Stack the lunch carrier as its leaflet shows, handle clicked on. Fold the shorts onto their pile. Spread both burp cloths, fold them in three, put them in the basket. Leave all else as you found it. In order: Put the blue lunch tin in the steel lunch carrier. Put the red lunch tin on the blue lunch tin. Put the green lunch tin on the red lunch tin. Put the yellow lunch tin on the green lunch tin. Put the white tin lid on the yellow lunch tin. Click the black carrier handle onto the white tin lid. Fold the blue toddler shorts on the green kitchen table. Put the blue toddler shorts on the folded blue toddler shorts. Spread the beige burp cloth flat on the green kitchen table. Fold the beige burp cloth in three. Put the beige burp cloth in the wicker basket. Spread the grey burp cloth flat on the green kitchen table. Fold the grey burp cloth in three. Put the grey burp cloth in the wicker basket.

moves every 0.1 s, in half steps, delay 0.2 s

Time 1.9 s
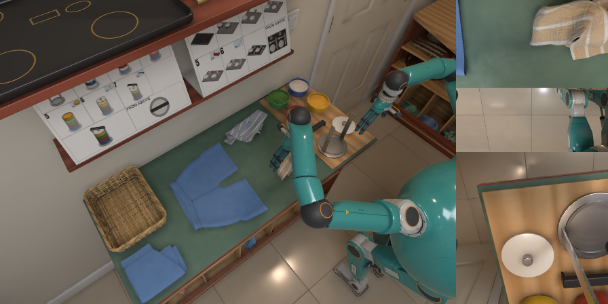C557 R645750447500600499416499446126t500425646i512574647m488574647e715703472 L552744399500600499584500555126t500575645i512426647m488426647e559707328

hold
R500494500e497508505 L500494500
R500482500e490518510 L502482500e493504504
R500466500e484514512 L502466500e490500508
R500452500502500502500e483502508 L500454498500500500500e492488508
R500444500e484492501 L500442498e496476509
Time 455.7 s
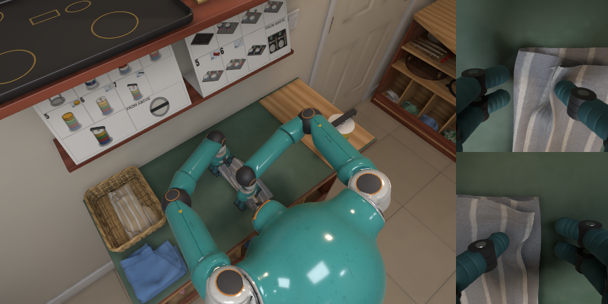C557 R513783371507600505422508438039t500471646i512528647m488527646e566705412 L486783410506600505578492562038t500529645i512473646m488473646e454713339

R490496492497500505500e498494500 L488498490498500502500
R493488495 L492488492498500502500
R494478501498500502500 L496476493498502502500
R497470505498502502500 L500470492498502502500
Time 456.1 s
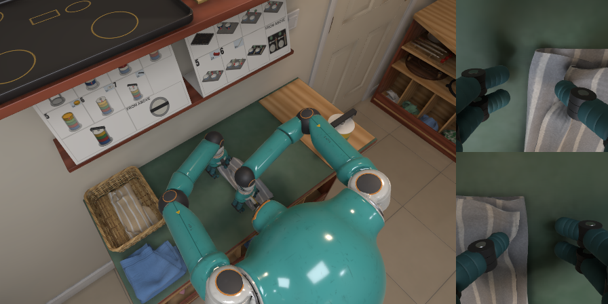C557 R511782370504600504422505438039t500471646i512528647m488527646e565704412 L483782408504600504578494562038t500529645i512473646m488473646e452712338

R497468507 L503468493
R497468507498502500500 L503468495498500500500e494476501
R497470505 L501470494498502500500
R501482504 L499480496
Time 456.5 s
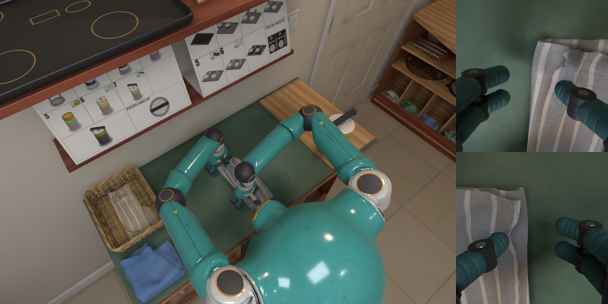C557 R510775371503600502421504439039t500471646i512528647m488527646e566701413 L484775407503600503579496562038t500529645i512473646m488473646e450708338

R500494502
hold
hold
R504506507t500494500i500505500m500506500 L509508504t500507500i500493500m500492500
R509514512 L516514507
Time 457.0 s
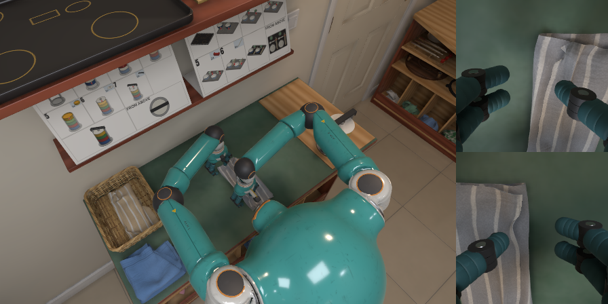C557 R510773371503600502421504439039t500471646i512528647m488527646e567699414 L484773406503600502579496561038t500529645i512473646m488473646e449707338

R512518516t500495500 L518518508
R512518516 L516518509
R510518516 L516518509
R509518514 L516518509
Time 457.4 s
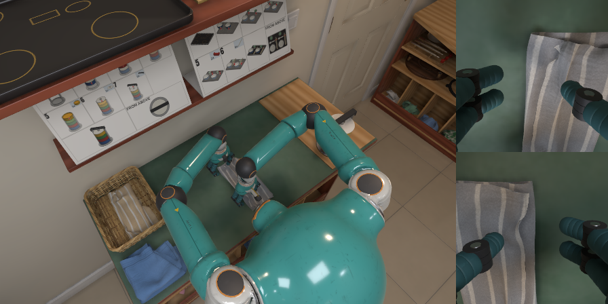C557 R512776374503600502421504439049t500466646i512532647m488533646e570701415 L487776408503600502579496561051t500535645i512467646m488466646e453709340

R509516512 L514518507
R508518510 L509518504
R506516507 L507516503
R503514503 L505514503
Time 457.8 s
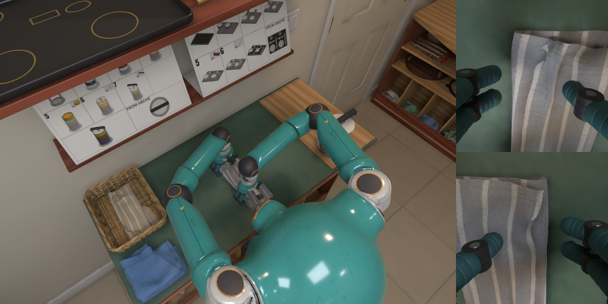C557 R514779377503600502421504439050t500466646i512532647m488533646e573703415 L490779409503600502579496561052t500535645i512466646m488466646e457711341

R500514502 L502514502
R500516502 L502514500
R500514502 L500514500
R502514500 L500516502
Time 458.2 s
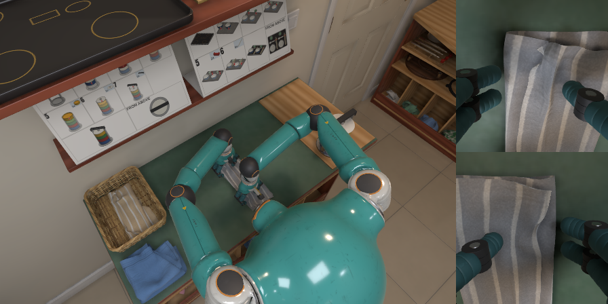C557 R514783378503600502421504439050t500466646i512532647m488533646e573704415 L491783410503600502579496561052t500535645i512466646m488466646e458713341

R502514500 L500516502
R500514500 L500514500
L500508500
hold
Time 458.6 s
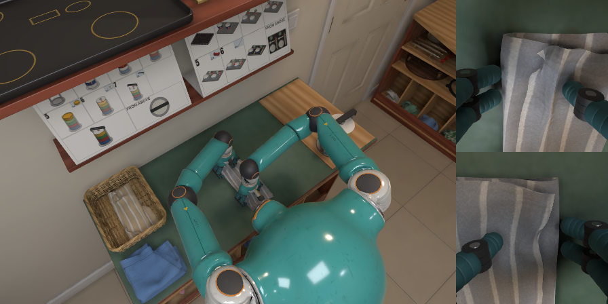C557 R515786378503600502421504439050t500466646i512532647m488533646e573706415 L491786410503600502579496561052t500535645i512466646m488466646e459714341

R500502500i500501500
hold
Li500499500
hold
R500502500 L500504500i500499501m500500501
hold
Ri500502500
L500504500500500500500
Li500498500
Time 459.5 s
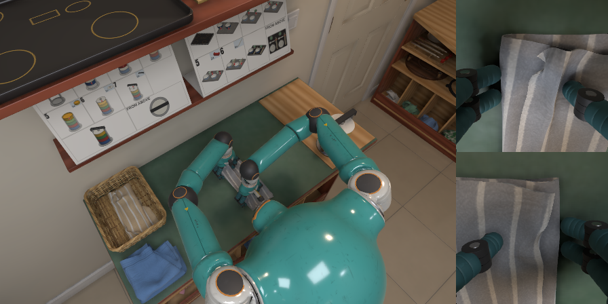C557 R515787378503600502421503439050t500466646i512532647m488533646e574707415 L491786410503600502579496561052t500535645i512466647m488466647e459714342

R500502500t500504500i500497500m500496500 Lt500496500i500504500m500504500
Rt500505500i500496500m500495500 Lt500495500i500505500m500505500
Rt500505500i500495500
Rt500505500m500495500 L502504502t500495500i500505500m500505500
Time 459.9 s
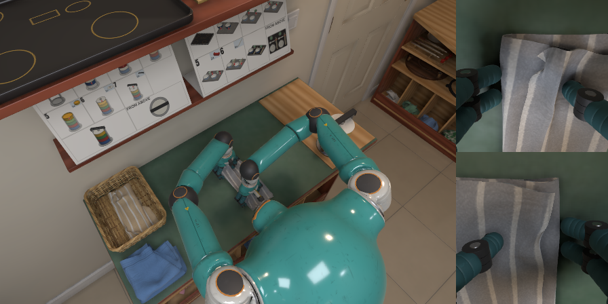C557 R515787378503600502421503439046t500468646i512531646m488532646e573707415 L491786410502600502579497561049t500533645i512467647m488467647e459714342

Rt500505500i500495500m500495500 Lt500495500i500505500m500505500
Rt500505500 Lt500495500i500505500m500505500
Rt500505500i500495500m500495500 Lt500495500i500506500
Rt500506500m500495500 Lt500495500i500506500
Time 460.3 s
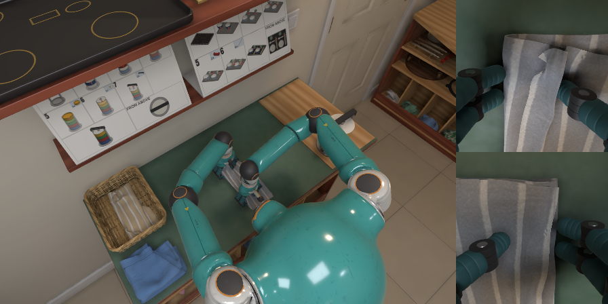C557 R515787378503600502421503439037t500474646i512528646m488526646e573707415 L491786410502600502579497561041t500527645i512472647m488468647e459714342

Rt500506500i500495500 Lt500495500i500505500
Rt500506500i500495500m500495500 Lt500495500i500506500m500502500
Rt500506500m500495500 Lt500495500i500506500m500501500
Rt500506500i500495500 Lt500495500i500506500
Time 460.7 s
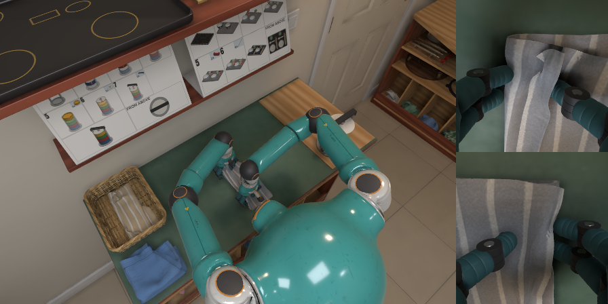C557 R515787378503600502421503439027t500480646i512525647m488522646e573707415 L491786410502600502579497561032t500522645i512477647m488467647e459714342

R500502502t500506500i500495500m500495500 Lt500495500i500506500m500501500
Rt500506499i500495500m500495500 Lt500495500i500506500m500501500
Rt500506499i500495500m500495500 Lt500495500i500507499m500501500
Rt500507499i500495500m500495500 Lt500495500i500507499
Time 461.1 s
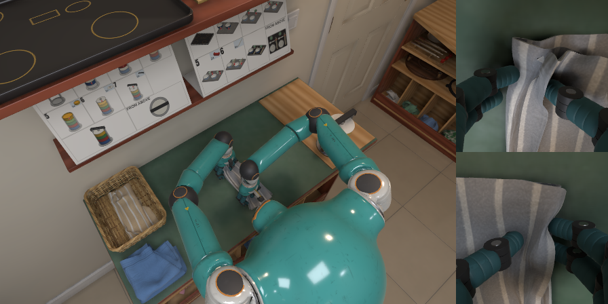C557 R515787378503600502421504439017t500485646i512521647m488518647e573707415 L491786410503600502579497561025t500517646i512483647m488466647e459714342

Ri500495500m500495500 Lt500495500i500507499m500501500
Rt500505500i500494500m500494500 Lt500495500i500506500
Rt500505500i500494500m500494500 Lt500494500i500506500
Rt500505500i500494500m500493500 Lt500494500i500506500m500501500
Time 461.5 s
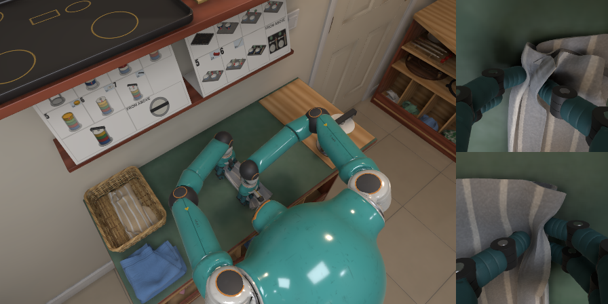C557 R514787378503600502421503439008t500490646i512517647m488515647e573707415 L491786410503600502579497561018t500512646i512488647m488466647e459714342

Rt500506499i500493499m500493499 Lt500499499i500508499
Rt500507499i500493499m500492499 Li500508499
Ri500493499m500491498 Li500509498
Rt500502499i500493499m500496498 Lt500497499i500504498m500501500
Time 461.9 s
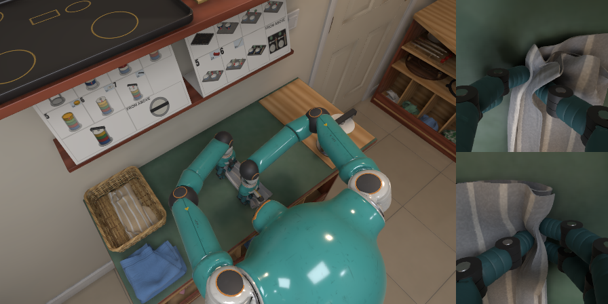C557 R514786378502600502421503439001t500494646i512513647m488512648e573707415 L491786410503600503579496561015t500512646i512491648m488467647e459714342

Ri500493499 Lt500485494i500512494m500510498
Rt500509496i500493497m500490496 Lt500475487i500520489m500519495
Rt500521489i500485493m500481492 Lt500470481i500525485m500525493
Rt500530481i500477488m500473487 Lt500472482i500527485m500519494
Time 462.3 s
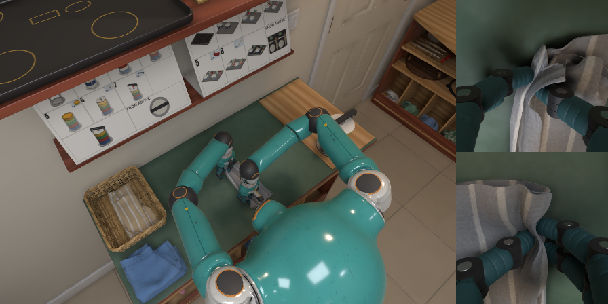C557 R514786378502600502421503439000t500494646i512511648m488511648e573707415 L491787410503600502579496561006t500507644i512493647m488474645e459715342

Rt500531479i500476487m500471485 Lt500473482
Rt500530479 Li500528485m500510497
hold
hold
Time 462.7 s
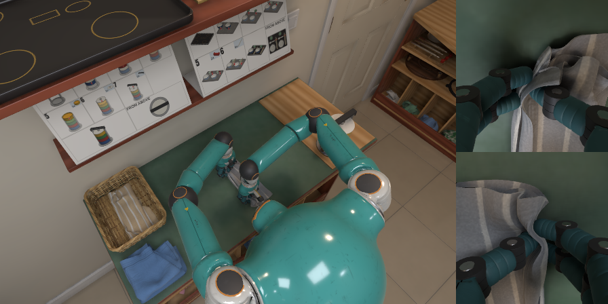C557 R514786378502600502421503439000t500497645i512509646m488510648e573707415 L491787410503600503579496561001t500506644i512493647m488484643e459715342

Lt500472482
hold
hold
Li500529485
Lm500510496
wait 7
R505496503500502498500 L500494500
R507486505 L500484500498502500500
R505472503500502500500 L502470502
R503462503 L503460503
R503458505 L501458504502500502500e495472503
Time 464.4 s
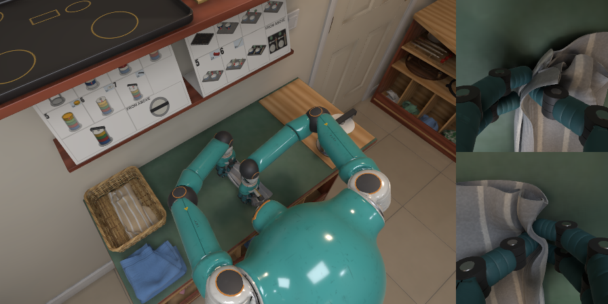C557 R515784379503600502421504439000t500497645i512509646m488509648e574705415 L491784410503600502580497560000t500505644i512492648m488484643e459713342

R499458506502500502500 L499460506e493470504
R496460509e503468503 L497460507503500503500e495474503
R494462511502500502500 L496462509505500505500
R490460512503500503500 L492460512505500505500
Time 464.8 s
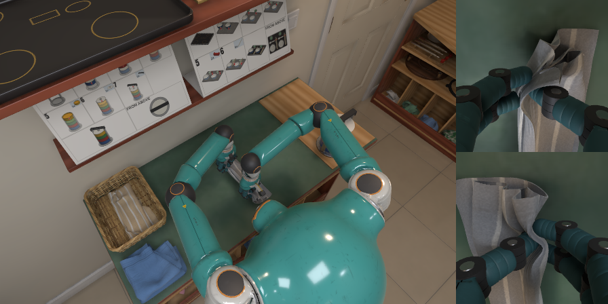C557 R515775380502600503420503440000t500498645i512509646m488509648e576698416 L491775411502600503580497560000t500505644i512492648m488484643e457707343

R490462510503500503500 L492462510505500505500
R492462512503500503500 L492462510505500505500
R492462512503500503500 L492462512505502505500
R490462512503500503500 L494462511505502505500
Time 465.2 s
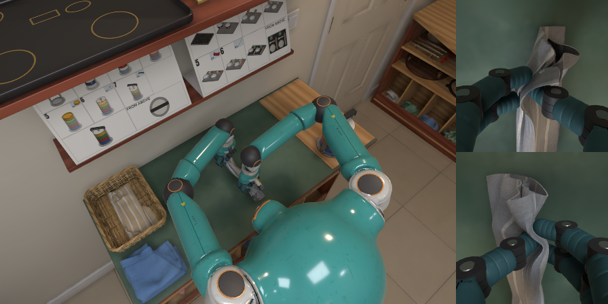C557 R513766382500600505420503440000t500498645i512509646m488509648e577693417 L490766413498600508580497560000t500505644i512492648m488484643e457702343

R490462512503500503500 L492462512505500505500
R490460512503500503500 L492462510505500505500
R492460512503500503500 L492462510505500505500
R492462512505500503500 L492460512507500505500
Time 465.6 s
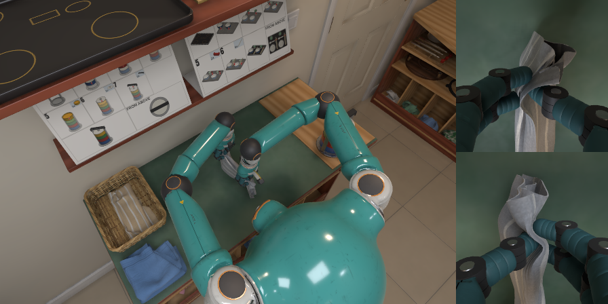C557 R511758385497600507420502440000t500498645i512509646m488509647e578688417 L488758416494599512580498560000t500505644i512492648m488484643e456697343

R490462512505500503500 L492462512507500505500e500472500
R490462512 L492462512505500505500
R492462510503502503500 L492464510505500505500
R493472508 L495474507
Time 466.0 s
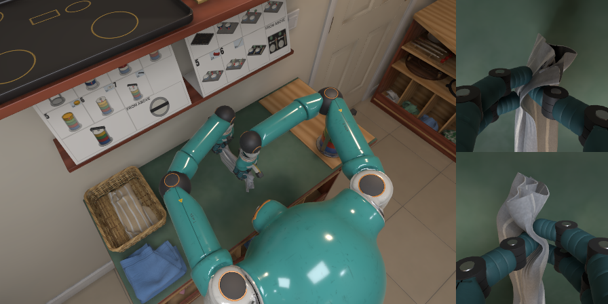C557 R509749388494599510420502440000t500498645i512509646m488509647e578683416 L486749419490598516580498560000t500505644i512492648m488484643e457692344

R497482505502500502500 L497480505502500502500
R497492505
L498498502
R500500500
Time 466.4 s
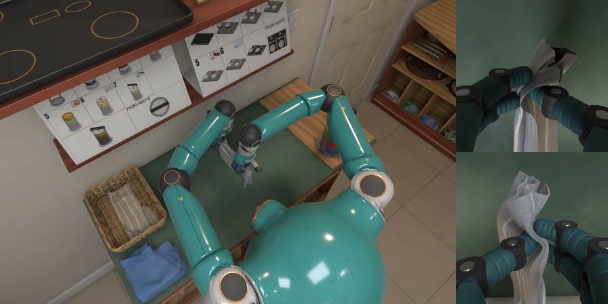C557 R508743390493599512420501441000t500498645i512509646m488509647e578680416 L485743420488598519580498560000t500505644i512492648m488484643e457689344

L500500500
hold
hold
hold
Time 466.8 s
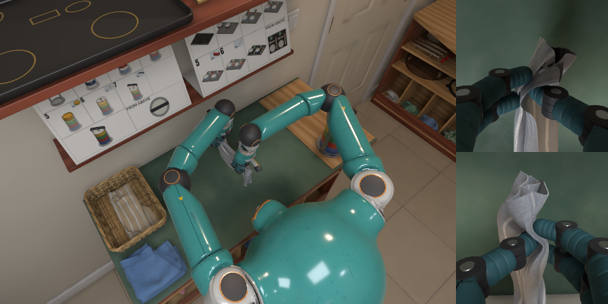C557 R508743390493599512420501441000t500498645i512509646m488509647e578680416 L485743420488597519580498560000t500505644i512492648m488484643e457689344

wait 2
B500502500
B500506500
B499511500
B499516500
B499520500
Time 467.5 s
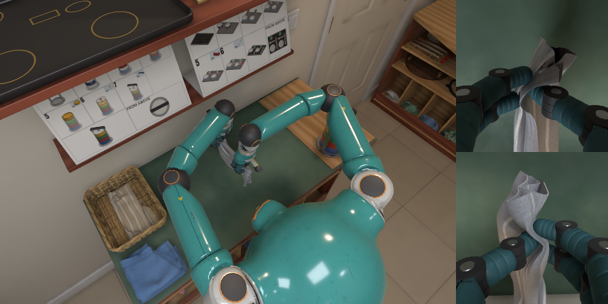C557 R507743389493599512420501441000t500498645i512509646m488509647e577680415 L484743420488598519580499560000t500505644i512492648m488484643e455689342

B499523500
B499526500
B499529499
B499532499
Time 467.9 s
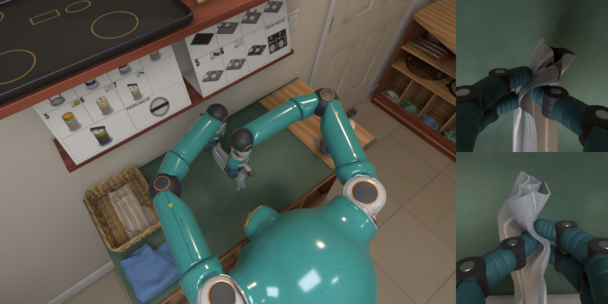C557 R499743384493599512420501441000t500498645i512509646m488509647e569680409 L476743414488598519580499560000t500505644i512492648m488484643e447689336

B499534500
B498536500
B498537500
B498537500
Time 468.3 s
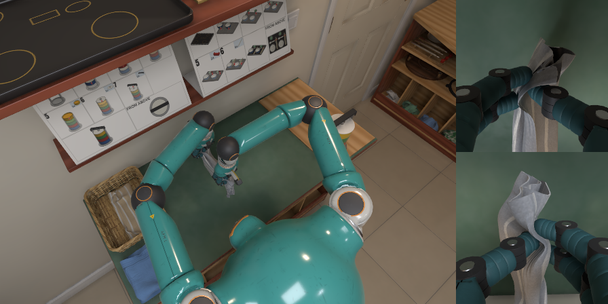C557 R488743375493599512420501441000t500498645i512509646m488509647e557680400 L465743406488598519580499560000t500505644i512492648m488484643e435689328

B499537500
B499537499
B498536499
B498534500
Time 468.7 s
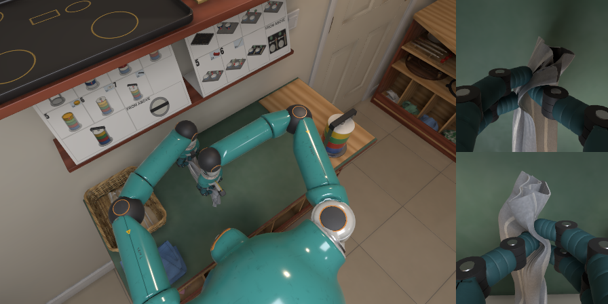C557 R474743366493599512419501441000t500498645i512509646m488509647e543680390 L451743396488597519580498559000t500505644i512492648m488484643e422689318

B499532500
B499530500
B499528500
B499524500
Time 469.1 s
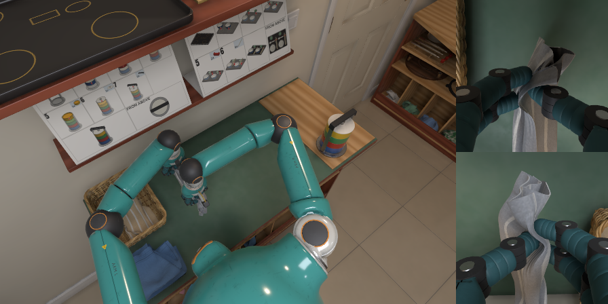C557 R462743357493599512419501441000t500498645i512509646m488509647e532680382 L440743387488597519580498559000t500505644i512492648m488484643e410689310

B499520500
B499517500
B499513500
B500508500
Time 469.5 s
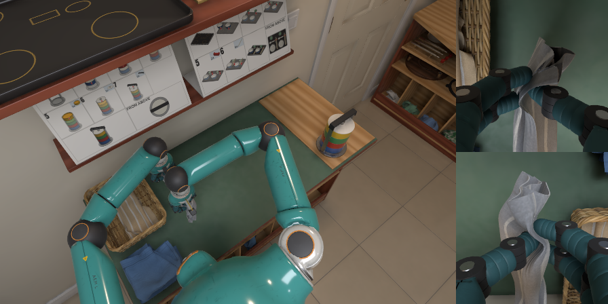C557 R454743351493599512419501441000t500498645i512509646m488509647e524680377 L431743381488598519580498559000t500505644i512492648m488484643e402689305

B500504500
hold
hold
hold
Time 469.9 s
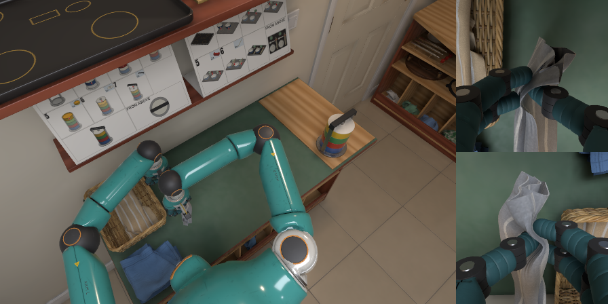C557 R451743349493599512419501441000t500498645i512509646m488509647e522680375 L429743380488598519580498559000t500505644i512492648m488484643e400689303

hold
hold
hold
hold
